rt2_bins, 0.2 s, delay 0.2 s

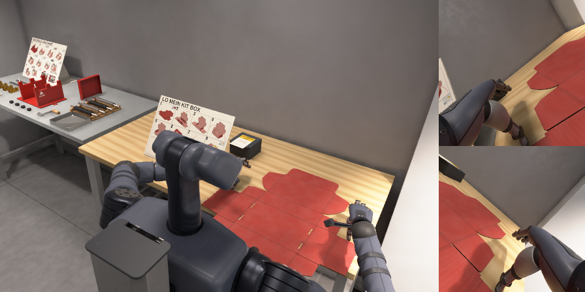R 676 -265 840, 48 12 -87, 84 21 50, 96, tips 15 -15 121, 21 106 124, 4 106 125, -13 107 122, -28 104 102. L 702 208 840, 50 -6 -87, -86 10 -50, 96, tips 15 15 121, 21 -106 124, 4 -106 125, -13 -107 122, -28 -104 102. Base. Camera -402 -363 1696, 74 46 -50, 54 -84 2

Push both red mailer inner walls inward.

0 128 128 128 128 128 128 0 128 128 128 128 128 128 128 128 128 128 128 128 128 128 128 128 128 128 128 128 128 0 128 128 128 128 128 128 128 128 128 128 128 128 128 128 128 128 128 128
